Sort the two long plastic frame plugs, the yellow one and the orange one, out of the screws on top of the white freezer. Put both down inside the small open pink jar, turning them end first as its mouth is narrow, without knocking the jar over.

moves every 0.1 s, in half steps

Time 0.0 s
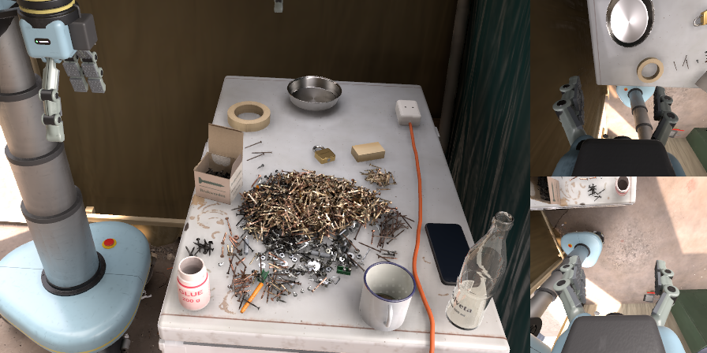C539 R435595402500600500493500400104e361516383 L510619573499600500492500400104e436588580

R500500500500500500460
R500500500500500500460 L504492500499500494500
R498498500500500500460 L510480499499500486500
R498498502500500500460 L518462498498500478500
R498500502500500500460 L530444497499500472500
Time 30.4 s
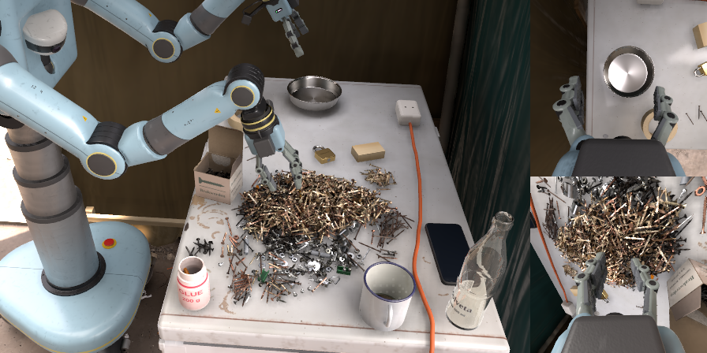C539 R513666453537593496407537504042e423654461 L526647572550587496492500400104e436649580

hold
hold
hold
hold
hold
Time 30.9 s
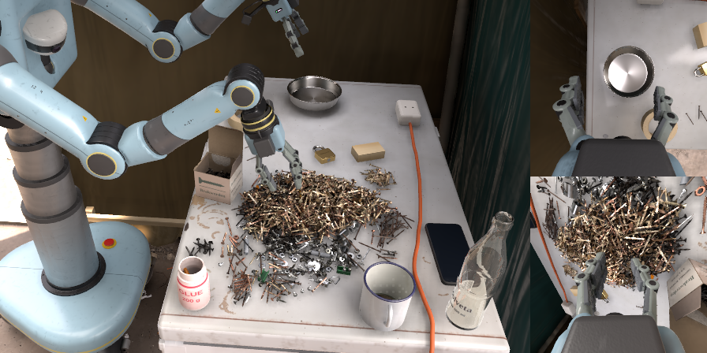C539 R513666453537593496407537504042e423654461 L526647572550587496492500400104e436649580

hold
hold
hold
hold
hold
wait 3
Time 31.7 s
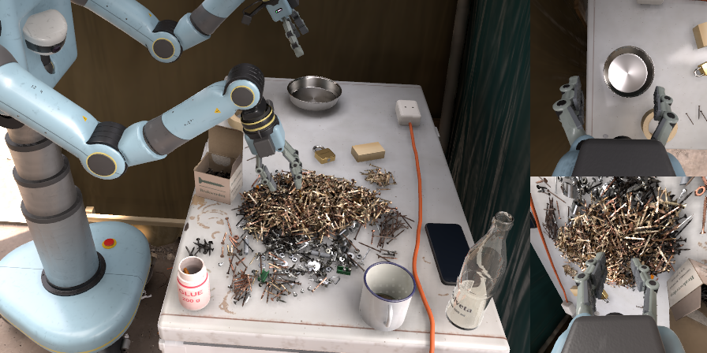C539 R513666453537593496407537504042e423654461 L526647572550587496492500400104e436649580

hold
hold
hold
hold
hold
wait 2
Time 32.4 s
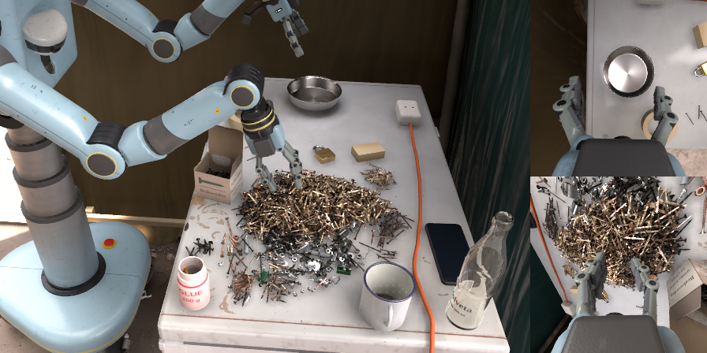C539 R513666453537593496407537504042e423654461 L526647572550587496492500400104e436649580

hold
hold
hold
hold
hold
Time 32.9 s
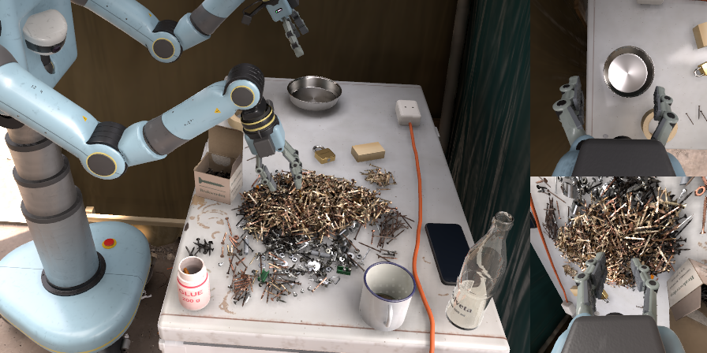C539 R513666453537593496407537504042e423654461 L526647572550587496492500400104e436649580

hold
hold
hold
hold
hold
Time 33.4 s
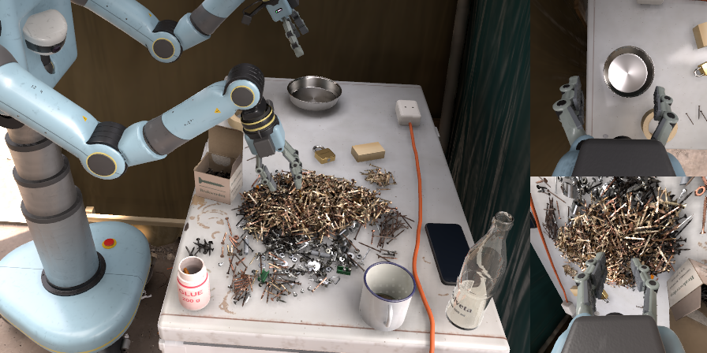C539 R513666453537593496407537504042e423654461 L526647572550587496492500400104e436649580

hold
hold
hold
hold
hold
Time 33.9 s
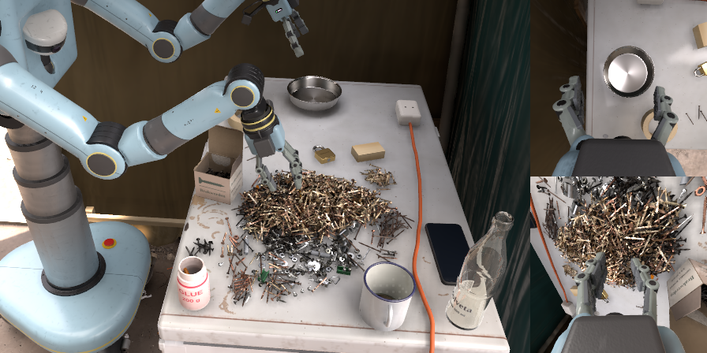C539 R513666453537593496407537504042e423654461 L526647572550587496492500400104e436649580

hold
hold
hold
hold
hold
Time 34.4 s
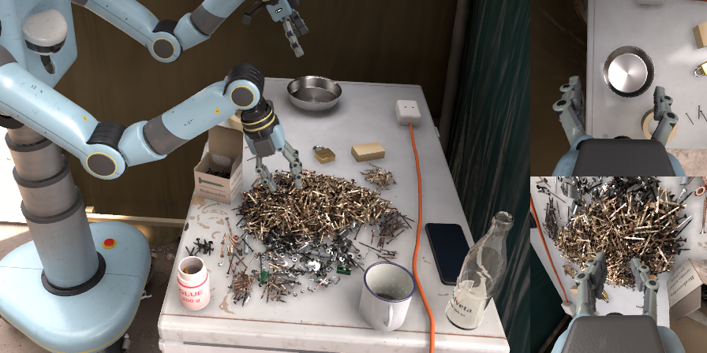C539 R513666453537593496407537504042e423654461 L526647572550587496492500400104e436649580

hold
hold
hold
hold
hold
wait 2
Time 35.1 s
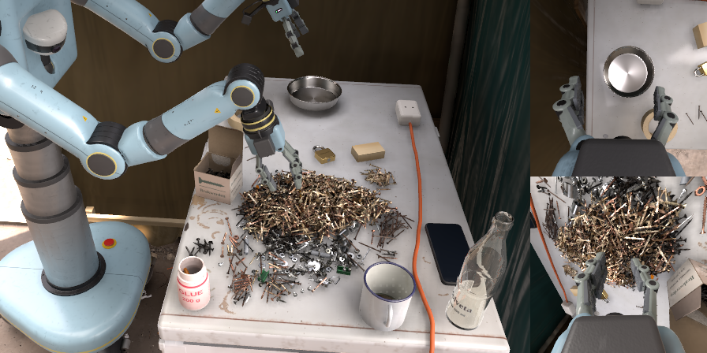C539 R513666453537593496407537504042e423654461 L526647572550587496492500400104e436649580

hold
hold
hold
hold
hold
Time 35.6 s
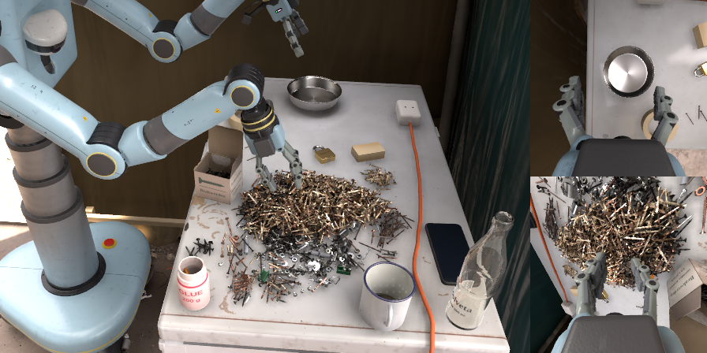C539 R513666453537593496407537504042e423654461 L526647572550587496492500400104e436649580

hold
hold
hold
hold
hold
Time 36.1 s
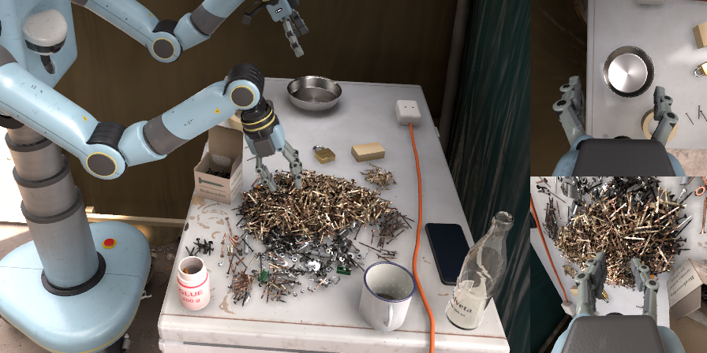C539 R513666453537593496407537504042e423654461 L526647572550587496492500400104e436649580

hold
hold
hold
hold
hold
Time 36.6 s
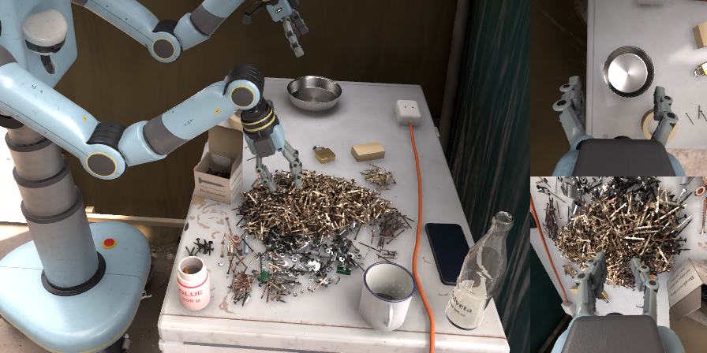C539 R513666453537593496407537504042e423654461 L526647572550587496492500400104e436649580

hold
hold
hold
hold
hold
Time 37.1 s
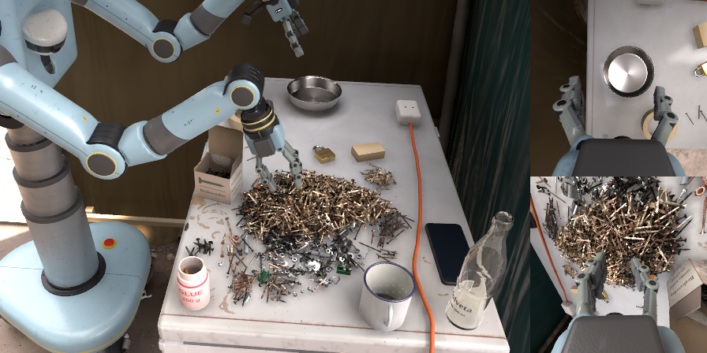C539 R513666453537593496407537504042e423654461 L526647572550587496492500400104e436649580

hold
hold
hold
hold
hold
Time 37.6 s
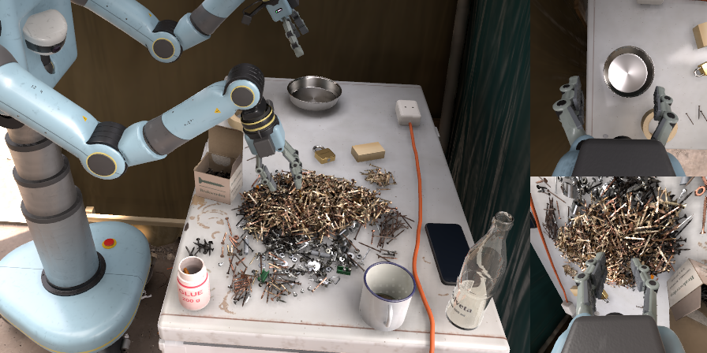C539 R513666453537593496407537504042e423654461 L526647572550587496492500400104e436649580

hold
hold
hold
hold
hold
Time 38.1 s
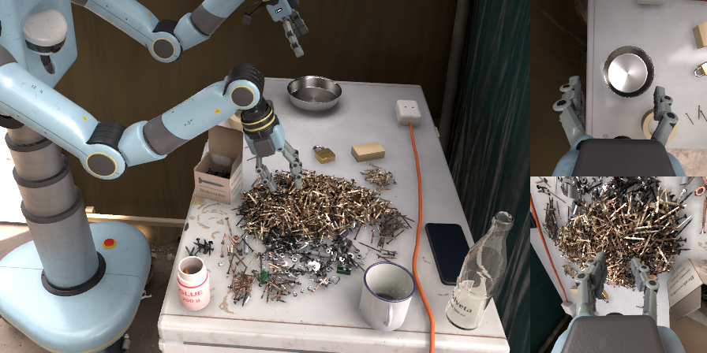C539 R513666453537593496407537504042e423654461 L526647572550587496492500400104e436649580

hold
hold
hold
hold
hold
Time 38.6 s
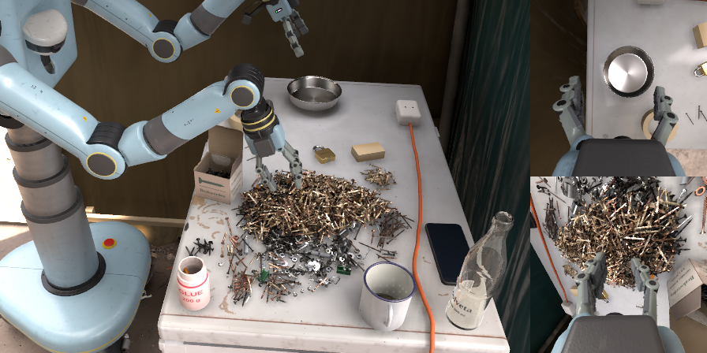C539 R513666453537593496407537504042e423654461 L526647572550587496492500400104e436649580

hold
hold
hold
hold
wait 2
R506496501501500508469
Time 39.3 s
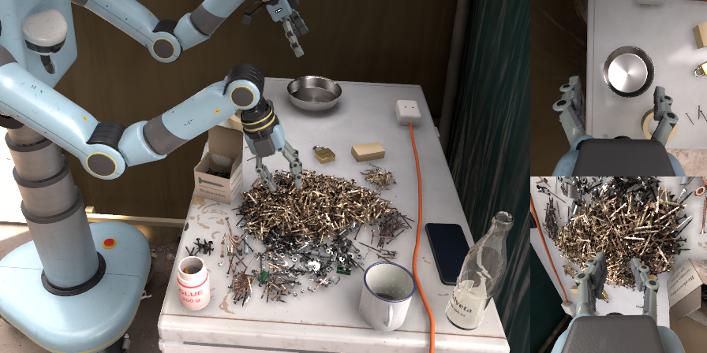C539 R513666453537593496407537504042e423654461 L526647572550587496492500400104e436649580

R512492499502500518500
R522488498503500524500
R528486497503500528500
R531482495503500530500
R526484497503500530500
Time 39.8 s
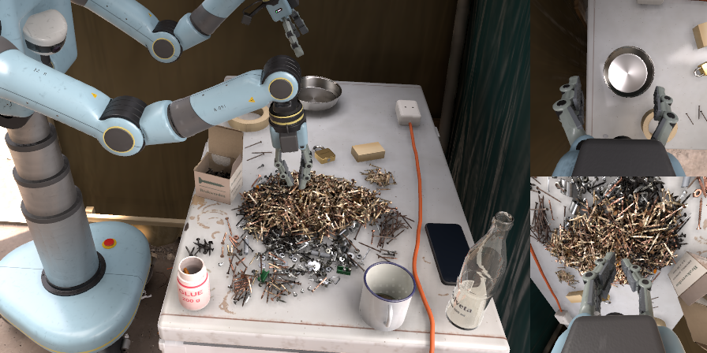C539 R518664453518598498402518505011e436635460 L526647572550587496492500400104e436649579

R518488498503502526500
R510490499502502520500
R504492500501500510500
hold
hold
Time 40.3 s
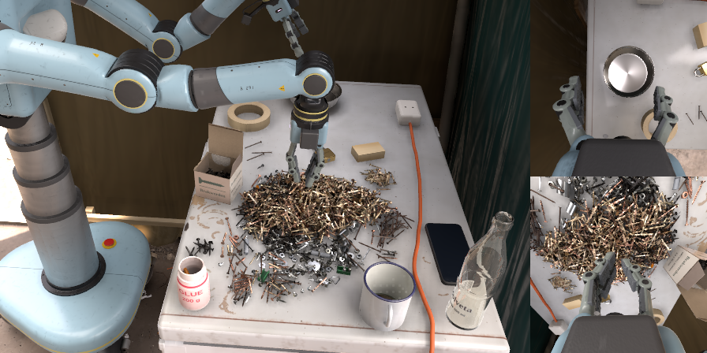C539 R522662452500600500400500506011e443614459 L526647572550587496492500400104e436649579

R500500500
hold
R498504500 L498504502
R498518500e502522500 L498518500e500520500
R500538500e504544500 L500536500e502538498
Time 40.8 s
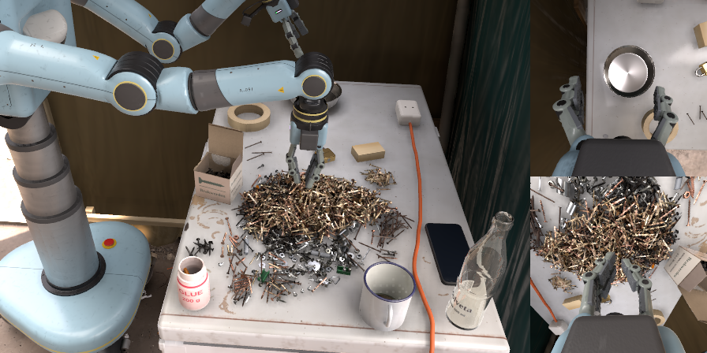C539 R522663452500600500400500506011e443616459 L526648572550587496492500400104e436650580

R500550500e504560500 L500548500e504550498
R502544500500500500500e504560500 L500544500e504548498
R498530500e504558498 L498530500e508542499
R498514500e502540500 L498512500e508526499
R500500500
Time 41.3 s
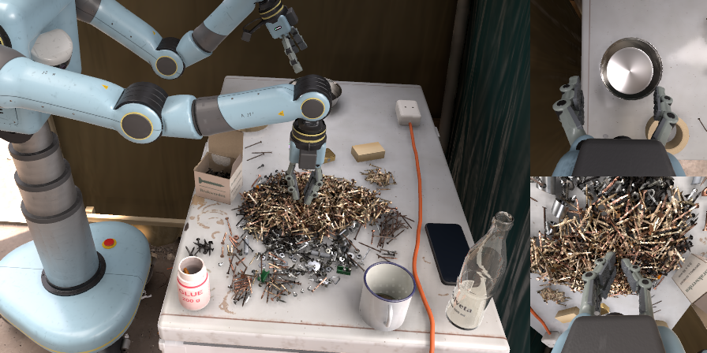C539 R522674452500600500400500506011e444631459 L526659572550587496492500400104e437661580

hold
hold
hold
hold
R498510500
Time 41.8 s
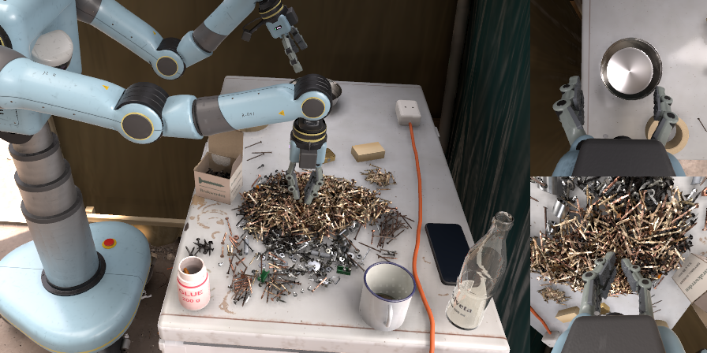C539 R522674452500600500400500506011e444630459 L526658572550587496492500400104e437661579

R496520500
R496524500
R498518500
R498514500
hold
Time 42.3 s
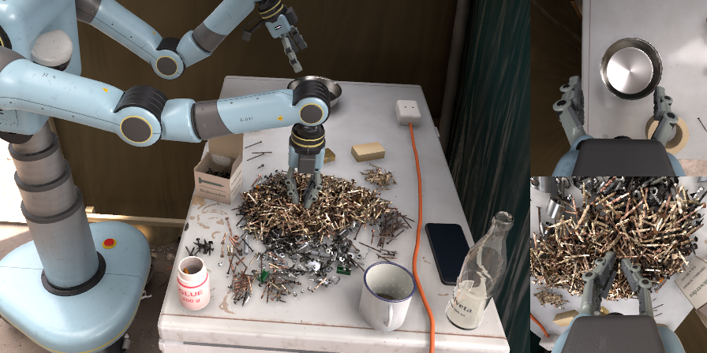C539 R522677452500600500400500506011e443632459 L526658572550587496492500400104e437661580

R498510500
hold
hold
hold
hold
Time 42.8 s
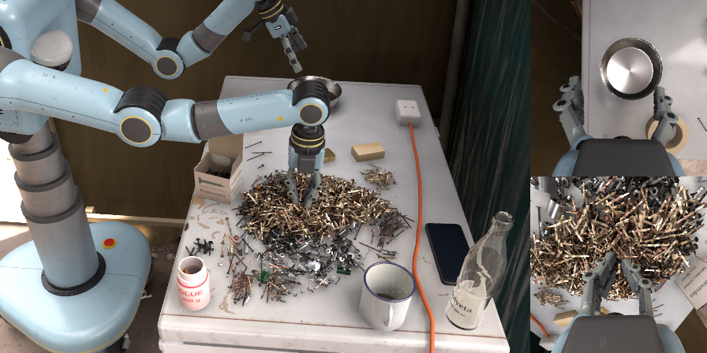C539 R522677452500600500400500506011e443632459 L526658572550587496492500400104e437661579

hold
hold
hold
hold
hold
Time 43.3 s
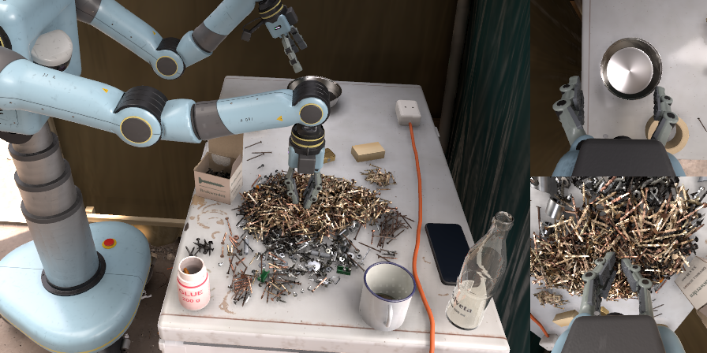C539 R522677452500600500400500506011e443632459 L526658572550587496492500400104e437661579

hold
hold
hold
hold
hold
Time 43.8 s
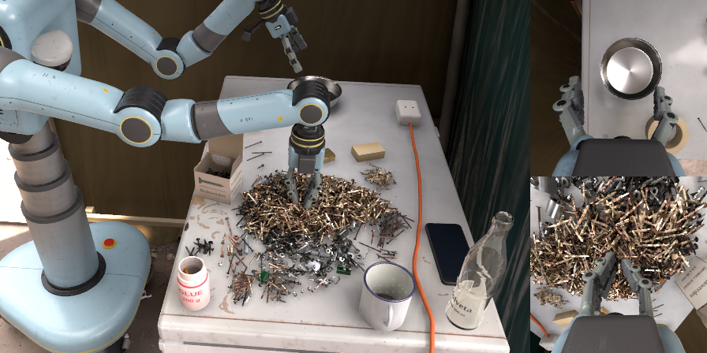C539 R522677452500600500400500506011e443632459 L526658572550587496492500400104e437661579

hold
hold
hold
hold
hold
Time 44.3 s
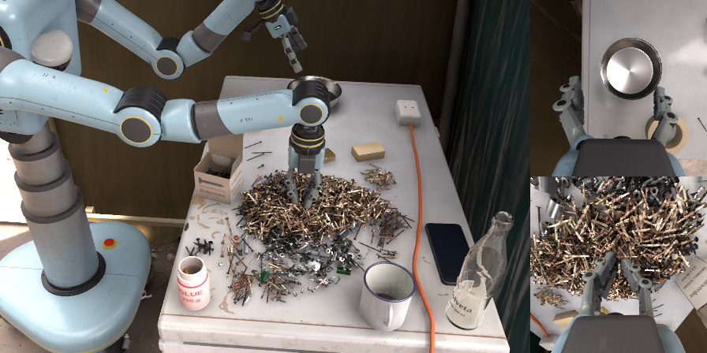C539 R522677452500600500400500506011e443632459 L526658572550587496492500400104e437661579

hold
hold
hold
hold
hold
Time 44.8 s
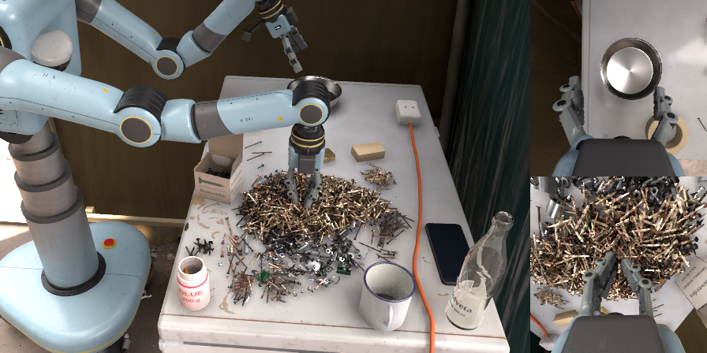C539 R522677452500600500400500506011e443632459 L526658572550587496492500400104e437661579

hold
hold
hold
hold
hold
